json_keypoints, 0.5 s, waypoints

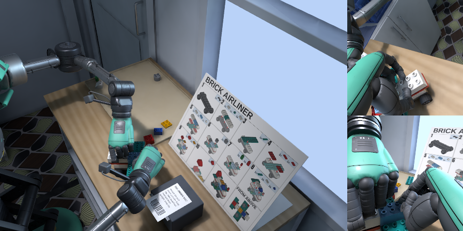R 562 33 921, -17 71 -68, 63 61 47, 0, tips 21 44 80, 17 47 124, 6 44 75, -10 40 66, -22 39 60. L 484 41 906, 0 -1 -100, 8 100 -1, 8, tips 18 -31 107, 18 -62 108, 7 -45 63, -10 -43 56, -22 -42 51. Base. Camera 622 -628 1717, 4 72 -69, 100 -6 0
{"right": {"points": [583.1, -52.2, 1003.0, 555.8, 26.9, 916.4, 568.5, 39.2, 925.9], "thumb": [21.2, 43.9, 80.3], "index": [17.2, 47.4, 124.4], "middle": [6.1, 43.6, 74.7], "ring": [-9.8, 40.0, 66.4], "little": [-21.9, 38.6, 59.6]}, "left": {"points": [484.7, 41.5, 1026.2, 485.4, 54.7, 906.1, 483.2, 26.9, 906.3], "thumb": [17.7, -30.6, 106.8], "index": [18.4, -62.1, 107.9], "middle": [6.6, -45.0, 62.6], "ring": [-10.3, -43.3, 55.8], "little": [-22.0, -41.7, 50.8]}, "base": [0.0, 0.0, 0.000]}

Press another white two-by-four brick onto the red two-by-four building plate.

{"right": {"points": [582.4, -53.4, 994.6, 555.1, 25.8, 908.1, 567.8, 38.0, 917.6], "thumb": [21.0, 44.5, 79.8], "index": [16.9, 47.3, 124.7], "middle": [6.0, 43.6, 74.6], "ring": [-9.8, 40.0, 66.3]}, "left": {"points": [484.2, 41.4, 1013.1, 484.5, 50.8, 893.0, 482.9, 30.9, 893.2], "thumb": [18.7, -39.6, 102.6], "index": [19.8, -53.3, 103.4], "middle": [6.6, -44.8, 63.0], "ring": [-10.8, -43.7, 55.4], "little": [-21.5, -41.6, 51.0]}}
